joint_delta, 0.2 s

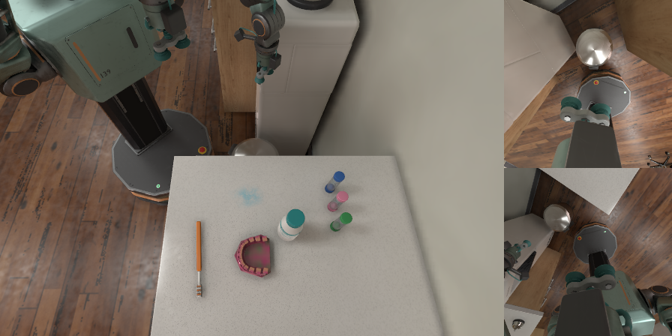R joints 157 -11 21 65 -73 -88 97, 458 17 1190, 0 0 -100, 0 -100 0, 40. L joints 151 -13 -26 120 -28 -34 4, 457 305 917, 0 0 -100, 9 -100 0, 40. Torso joints 546. Camera 869 -188 1559, -29 32 -90, 71 70 2

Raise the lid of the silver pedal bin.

R500500501500501499500500 L441524536516547583492500
